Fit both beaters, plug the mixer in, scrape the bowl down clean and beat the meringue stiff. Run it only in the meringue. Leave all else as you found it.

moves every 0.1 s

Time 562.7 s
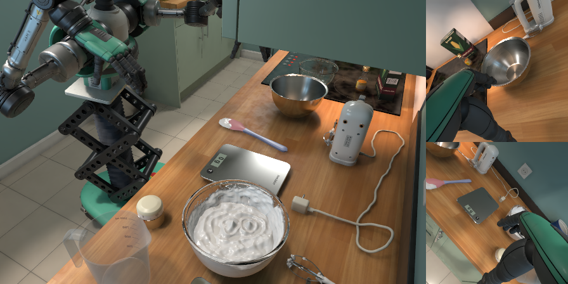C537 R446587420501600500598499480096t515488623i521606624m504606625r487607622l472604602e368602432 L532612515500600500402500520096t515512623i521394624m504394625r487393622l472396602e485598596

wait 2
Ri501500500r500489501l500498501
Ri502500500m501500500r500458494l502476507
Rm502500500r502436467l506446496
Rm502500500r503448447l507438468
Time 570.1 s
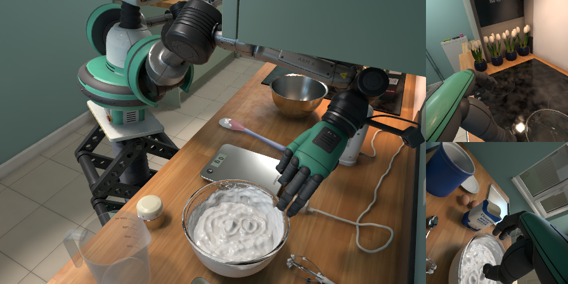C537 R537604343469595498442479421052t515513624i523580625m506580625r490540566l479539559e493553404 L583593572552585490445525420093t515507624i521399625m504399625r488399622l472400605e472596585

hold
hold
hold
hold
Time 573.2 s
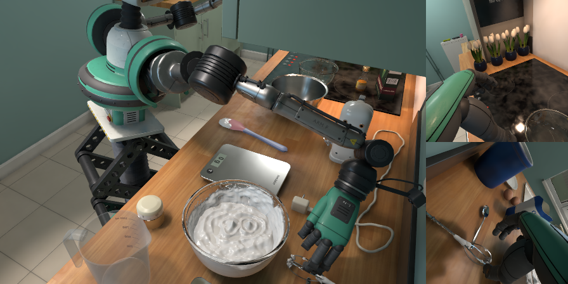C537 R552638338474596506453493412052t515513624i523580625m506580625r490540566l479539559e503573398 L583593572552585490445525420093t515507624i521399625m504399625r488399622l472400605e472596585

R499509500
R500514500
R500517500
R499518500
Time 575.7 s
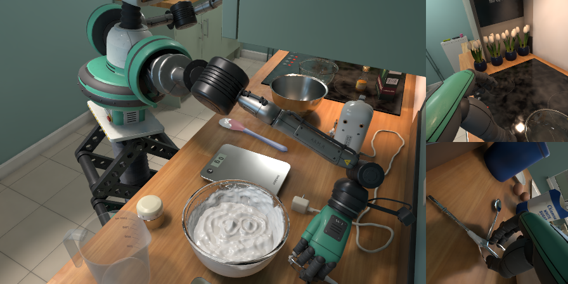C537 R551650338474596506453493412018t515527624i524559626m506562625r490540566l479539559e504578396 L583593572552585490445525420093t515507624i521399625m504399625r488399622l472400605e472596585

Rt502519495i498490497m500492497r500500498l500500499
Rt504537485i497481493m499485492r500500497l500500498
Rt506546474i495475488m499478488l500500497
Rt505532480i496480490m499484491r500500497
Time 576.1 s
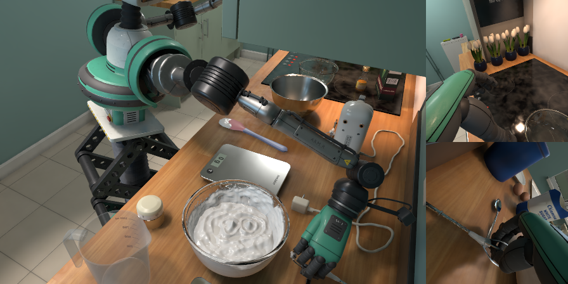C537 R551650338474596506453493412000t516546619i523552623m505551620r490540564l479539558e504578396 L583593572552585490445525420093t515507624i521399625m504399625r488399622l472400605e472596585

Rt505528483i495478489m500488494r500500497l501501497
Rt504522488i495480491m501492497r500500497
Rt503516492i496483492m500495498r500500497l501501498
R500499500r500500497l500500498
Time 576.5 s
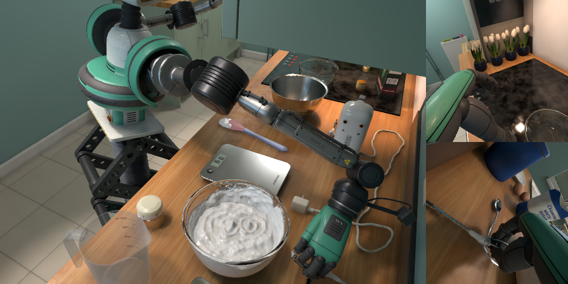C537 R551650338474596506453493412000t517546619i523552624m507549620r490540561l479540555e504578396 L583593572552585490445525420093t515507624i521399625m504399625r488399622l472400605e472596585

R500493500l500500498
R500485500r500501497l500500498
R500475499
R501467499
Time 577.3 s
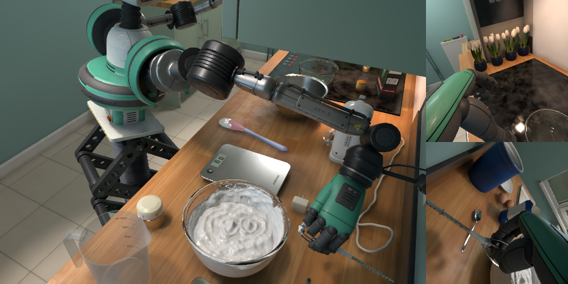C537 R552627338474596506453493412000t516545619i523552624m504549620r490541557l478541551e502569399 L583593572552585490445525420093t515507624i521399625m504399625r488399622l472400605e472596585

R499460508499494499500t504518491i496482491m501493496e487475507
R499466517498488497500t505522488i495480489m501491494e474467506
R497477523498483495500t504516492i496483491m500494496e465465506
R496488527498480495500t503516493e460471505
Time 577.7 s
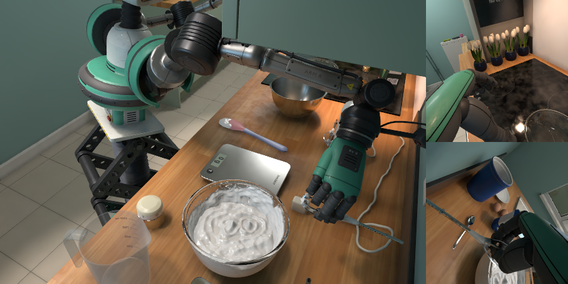C537 R552613344478597500468492406000t516545619i523551624m504548620r490543556l478542551e492556402 L583593572552585490445525420093t515507624i521399625m504399625r488399622l472400605e472596585

R497494529497479495500t504518492i495482491e458482499
R498496530497479495500t504523488i495480489m501492495e456494492
R498498529498479495500t505527485i494478488m501490494e457504487
R498498529498479494500t506528483i494476486m501489492e459511485
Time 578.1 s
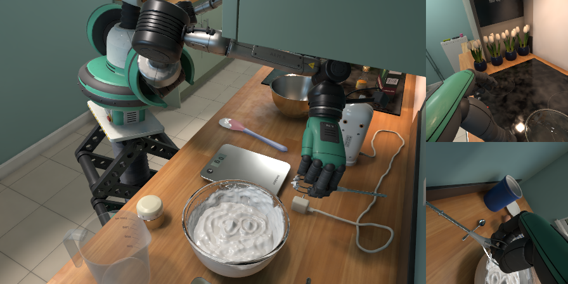C537 R551611356487598489498488401000t515545619i523552624m504548620r490543556l478542550e474552399 L583593572552585490445524420093t515507624i521399625m504399625r488399622l472400605e472596585

R498497529498479494500t506529483i494474486m500487492e462516485
R498496530497479495500t506525487i494475487m500489494e465521485
R498496530497479495500e468526485
R498497529498479495500t504519491i495479489m499492496e470529486
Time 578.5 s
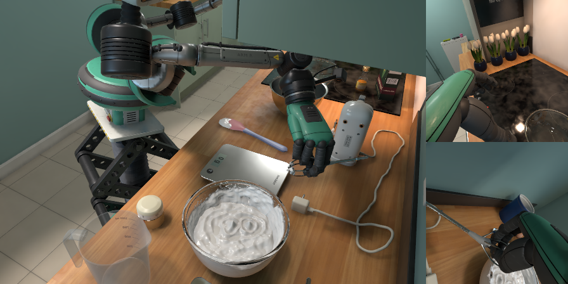C537 R550609369499598482528482406000t516545620i524551624m506548620r490543556l478542550e458561393 L583593572552585490445524420093t515507624i521399625m504399625r488399622l472400605e472596585

R498497528498479495500e473533487
R498496528498480495500t503518492m498493495e476535488
R498497524498483495500i495480490e482533491
R498498518498486496500e487527494
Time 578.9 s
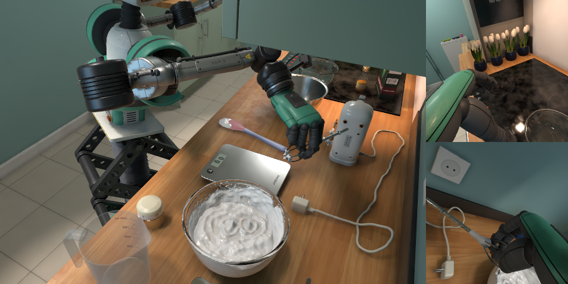C537 R550608380512597479552476418000t515544620i523551624m503548620r490543556l478542550e448575388 L583593572552585490445525420093t515507624i521399625m504399625r488399622l472400605e472596585

R499498510499492498500e493516497
hold
hold
hold
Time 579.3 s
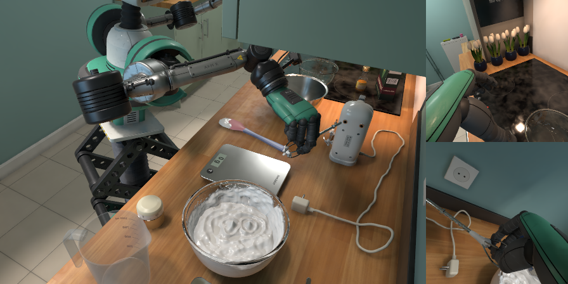C537 R550607383516597479558474423000t515544620i523551624m503547620r490543556l478542550e446579388 L583593572552585490445524420093t515507624i521399625m504399625r488399622l472400605e472596585

R500500500
R500500501t505518492i495479489m502493496
R501500501 B500500499
R502499501 B500500497
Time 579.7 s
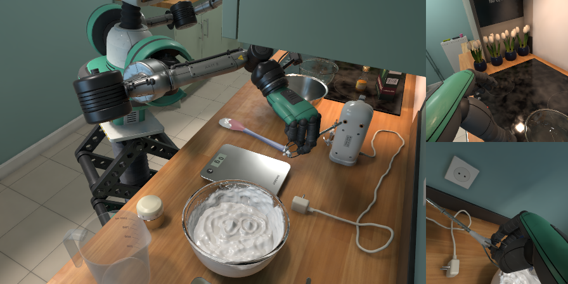C537 R550608383515597479557474422000t515544620i523551624m503547620r490543556l478542550e446579387 L583593572552585490445525420093t515507624i521399625m504399625r488399622l472400605e472596585

R503499502500499500500 B501501496
R503500502 B501501496
R504499503500499500500 B501501496
R504499504500499500500t504517493i495478488 B500501494
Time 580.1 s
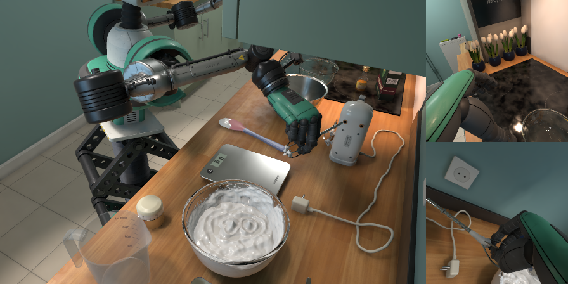C537 R550607383515597479558474422000t515544620i523551624m503547620r490543556l478542550e447579387 L585593570552585489444525421093t515507624i521399625m504399625r488399622l472400605e473596585

R505500504500498500500 B501502493
R505500505 B501502492
R506499506500498500500 B501502492
R508499506 B501502491
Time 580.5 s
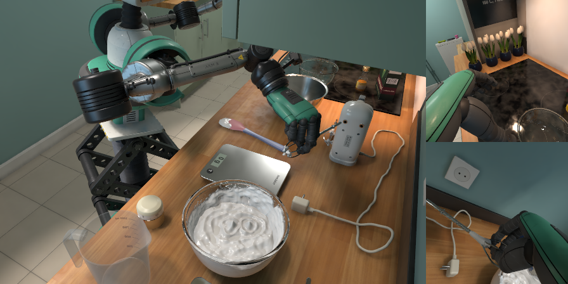C537 R550607383515597479558474423000t515544620i523551624m503547620r490543556l478542550e446578387 L586593567551585488442525423093t515507624i521399625m504399625r488399622l472400605e475596584

R508499506500498500500 B502502490
R508500506500498499500m502492495 B502503489
R509500507500497499500 B501503488
R510499509500497500500 B501503487
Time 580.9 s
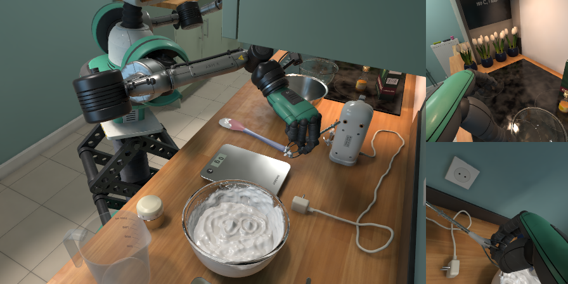C537 R550608383516597479558474423000t516544620i523551624m505547620r490543556l478542550e446578387 L589593563551585486439524425093t515507624i521399625m504399625r488399622l472400605e478596584

R510499509500497500500 B502503486
R511500508500497500500m500493496 B502503486
R512499509500497500500 B502503485
R512499510500497500500 B502504484
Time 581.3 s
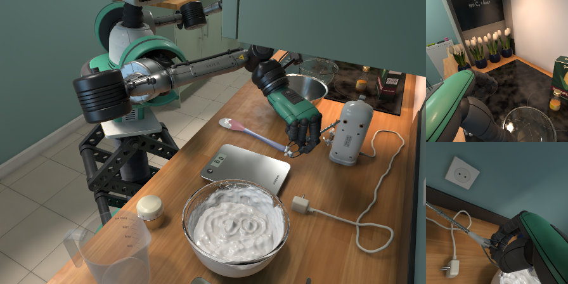C537 R550607383515597479558474423000t516544620i523551624m506548620r490543556l478542550e447578386 L592593557550585484436525427093t515507624i521399625m504399625r488399622l472400605e482596583

R512499510500497500500 B502504483
R512499511500497499500 B502504483
R513500511500496499500 B503504482
R515500511500496500500 B503504482
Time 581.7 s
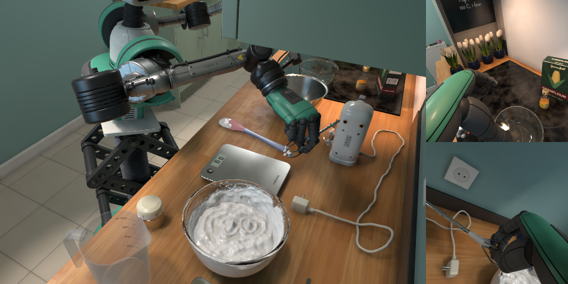C537 R550607383516597479558474423000t516544620i523551624m506548620r490543556l478542550e446578386 L594593550549585481432525431093t515507624i521399625m504399625r488399622l472400605e486596582

R515499512500496500500 B503504481
R515500512500496500500 B502504480
R515500512500496500500t503516494i495478488m499493495 B503505479
R515499513500496499500 B503505480
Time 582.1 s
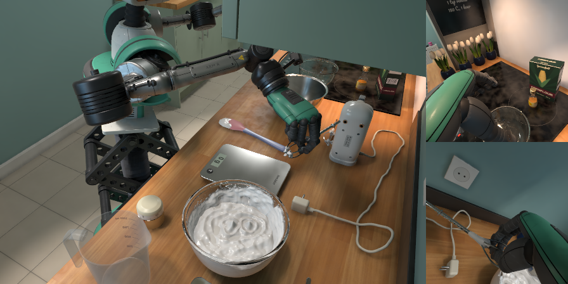C537 R550608382515597479558474422000t516544621i523551624m506548620r490543556l478542550e447579386 L597593542548585479428525435093t515507624i521399625m504399625r488399622l472400605e491596581

R516499514500496499500 B503505479
R517499514500495500500 B503505478
R517499514500495500500 B503505478
R517500514500495500500 B503505478
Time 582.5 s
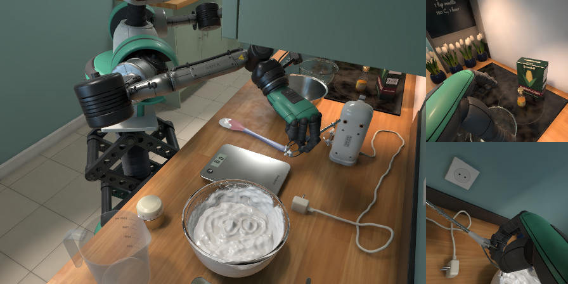C537 R550607383515597479558474423000t516543621i523550624m507548620r490543556l478542550e447580386 L600593534547585475424525440093t515507624i521399625m504399625r488399622l472400605e497596579

R518499514500495500500 B503505477
R518499515500496499500 B503505476
R518500515500496499500 B503505476
R518500515500495500500 B503505476
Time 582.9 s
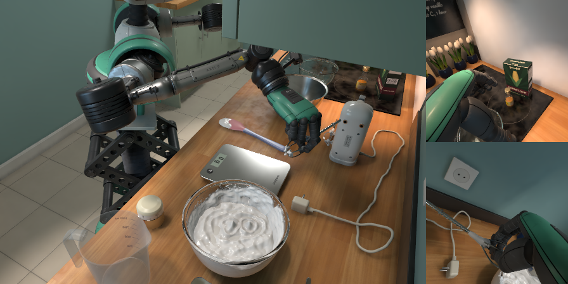C537 R550607383516597479558474422000t516543621i523550624m507548620r490543556l478542550e448583386 L603593523545585472420525446093t515507624i521399625m504399625r488399622l472400605e503596576

R518499515500495500500 B503506476
R519499516500495500500 B504506475
R519499516500495499500 B504506475
R519500516500495499500 B503505475
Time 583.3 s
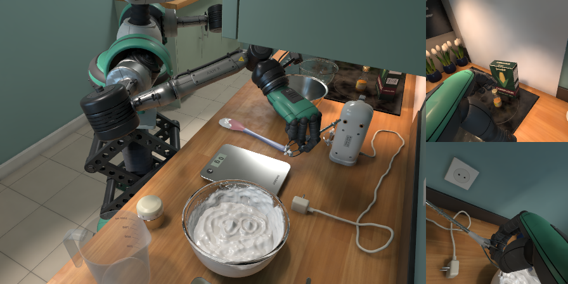C537 R550607383516597479557474422000t516543621i523550624m507548620r490543556l478542550e449587386 L604593513542585469416525452093t515507624i521399625m504399625r488399622l472400605e509596573

R519500515500494500500 B503505475
R519499515500494500500 B504506475
R519499516500495500500 B504506475
R520499517500495500500 B503506475
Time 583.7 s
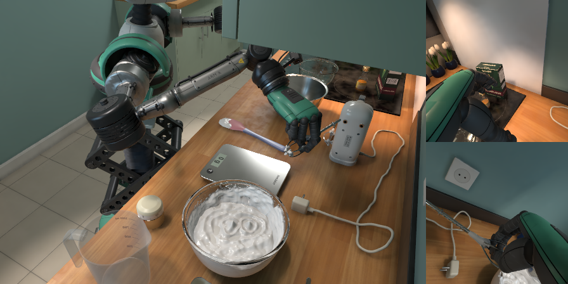C537 R550607383515597479558474423000t516543621i523550624m507548620r490543556l478542550e451593386 L605593502540585466412525459093t515507624i521399625m504399625r488399622l472400605e514596569

R520499517500495499500 B503506475
R519499516500495499500m498492494 B503506475
R518499516500495500500 B504505475
R519500515500495500500 B504505475
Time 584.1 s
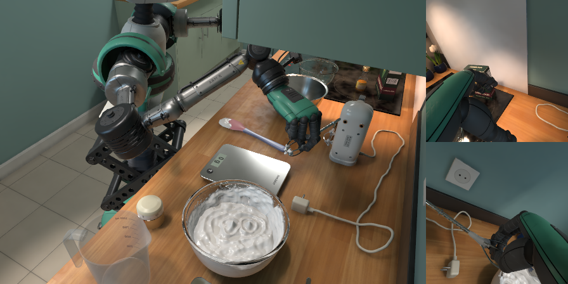C537 R550607383516597480558474423000t516543621i523550624m507547620r490543556l478542550e453601388 L605593491537585463409525465093t515507624i521399625m504399625r488399622l472400605e520596565

R520500515500495500500 B503506475
R519500516500495500500 B503506475
R517498517499495499500 B503505475
R518498516499495499500 B504505475
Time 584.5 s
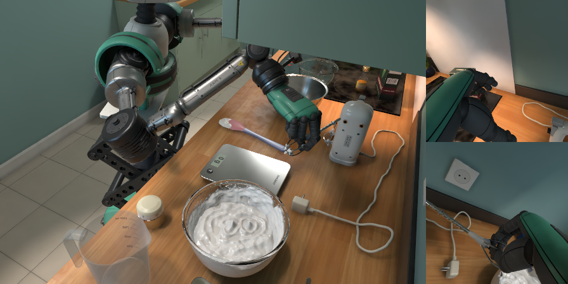C537 R550607383516596479558474423000t516543621i523550624m507547620r490543556l478542550e455606391 L604593481534585460407525472093t515507624i521399625m504399625r488399622l472400605e525596561

R519500514500495500500 B503506476
R519500514500495500500 B503506476
R518499516500495500500 B503505477
R516498515500495499500 B504505477
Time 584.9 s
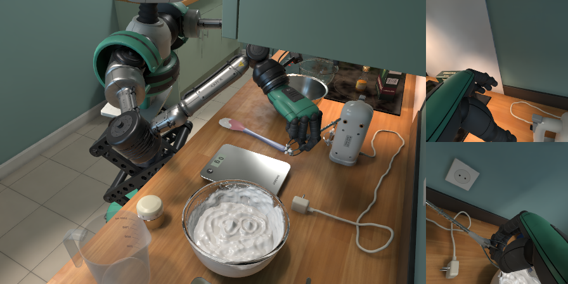C537 R550607383515597479558474423000t516543621i523550624m507547620r490543556l478542550e456609394 L603593471531585458405525479093t515507624i521399625m504399625r488399622l472400605e529596556

R517500514500496499500 B503505478
R517500514500496500500 B503505478
R516499514500495500500 B503505478
R516498514500495500500 B503505478
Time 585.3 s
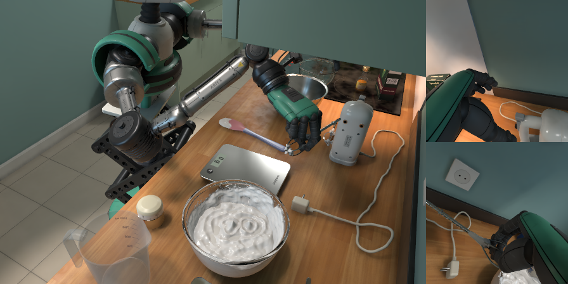C537 R550608383515597479558474423000t516543621i523550624m507547620r490543556l478542550e456610397 L601593461528585456404525486093t515507624i521399625m504399625r488399622l472400605e533596552

R516499513500496500500 B503505479
R515500513500496499500 B503504480
R515500512500496499500 B503504480
R514499511500496500500 B502504481
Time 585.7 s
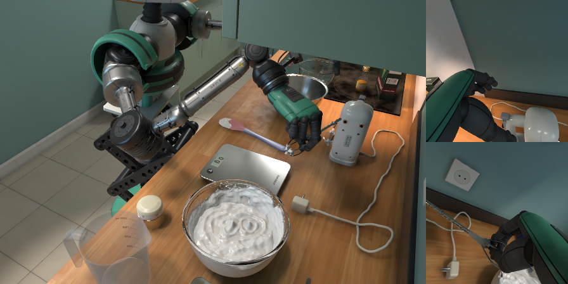C537 R550608382516597479558474423000t516543621i523550624m507547620r490543556l478542550e456611399 L598593453526585454403525492093t515507624i521399625m504399625r488399622l472400605e537596547

R513499511500497500500 B502504482
R513499512500497500500 B502504482
R513499511500496500500 B503504483
R513499511500496500500 B502504484
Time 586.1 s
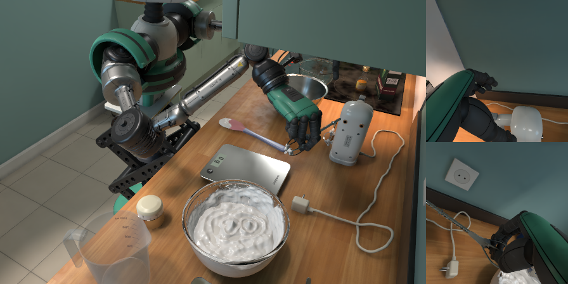C537 R550607383515597479558474423000t516543621i523550624m507547620r490543556l478542550e456612401 L596593446523585453403525497093t515507624i521399625m504399625r488399622l472400605e539596543

R512499510500497499500 B502504484
R511500509500497499500 B502504485
R510499509500497500500 B502503486
R510500509500497500500t504517493i495478487m498491494 B502503486
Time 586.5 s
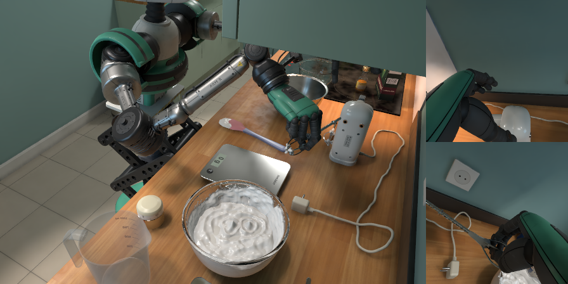C537 R550607383515597480558474423000t516543621i523550624m507547620r490543556l478542550e456612403 L593593440521585452403525501093t515507624i521399625m504399625r488399622l472400605e541596540

R509499508500498500500 B502503487
R509499507500498500500 B502503488
R509499507500498500500 B501502489
R507499507500498500500 B501502490
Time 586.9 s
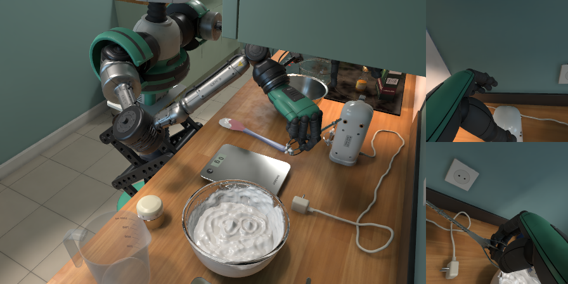C537 R550608383515597480558474422000t516543621i523550624m506547620r490543556l478542550e456612405 L591593435519585451403524505093t515507624i521399625m504399625r488399622l472400605e543596537

R506499506500498500500 B501502491
R506500505500498500500 B501502491
R506500505 B501502492
R505500505500499499500 B501502493
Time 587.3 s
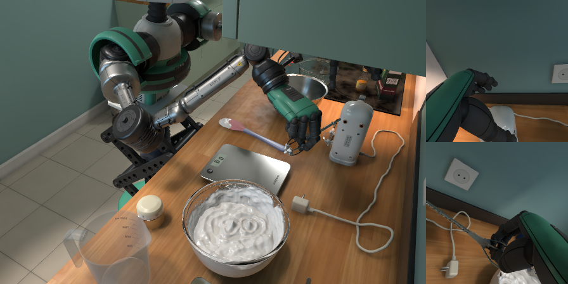C537 R550607383515597480557474422000t516543621i523550624m506547620r490543556l478542550e456612406 L590593432518585450403525507093t515507624i521399625m504399625r488399622l472400605e544596535

R504499504500499499500 B501501494
R503499503500499500500 B501501495
R503499502500499500500e501496500 B501501496
R503500502500499500500 B500501497
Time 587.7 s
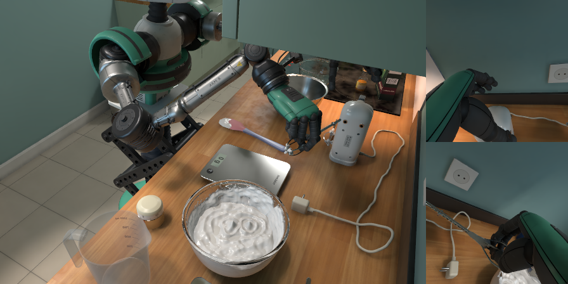C537 R550608382516597479557474422000t516543621i523550624m506547620r490543556l478542550e456611406 L589593430517585450403525509093t515507624i521399625m504399625r488399622l472400605e545596534

hold
R500499502 B500500499
R500499501
hold
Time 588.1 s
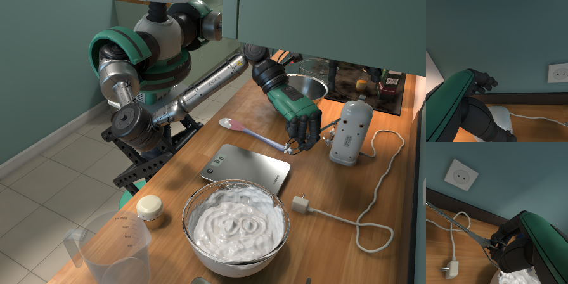C537 R550607383516597479557474422000t516543621i523550624m506547620r490543556l478542550e455611407 L589593430517585450403525509093t515507624i521399625m504399625r488399622l472400605e545596533

hold
hold
R506503503498496497500 L500506498
R514507505495492495500 L501513494500499500500
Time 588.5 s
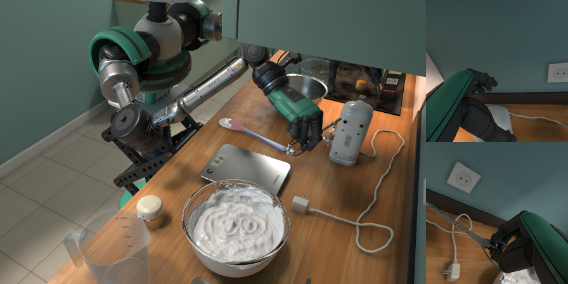C537 R552608383519596478560471425000t516543621i523550624m506547620r490543556l478542550e455612407 L589595429517585450403524509093t515507624i521399625m504399625r488399622l472400605e544596533

R520511506492490493500 L501516492
R524514507491488491500 L501514493500499500500
R526515509491486490500t505520492i494477487m499490493 L501509497
R526514509490485489500t506524488i493475485m499488491
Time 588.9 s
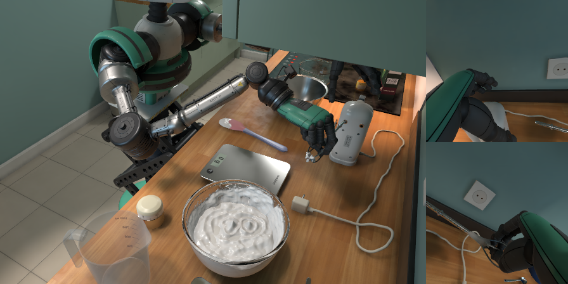C537 R563614386535589470567454442000t516544621i523550624m505547620r490543556l478542550e453617407 L589600427518585450403524507093t515507624i521399625m504399625r488399622l472400605e543599531

R526513509490486489500t507528485i493473483m499486490
R526514508491486490500t507530483i492472481
R522512507492488491500i492471482
R517510505494491493500i492471481m499486490
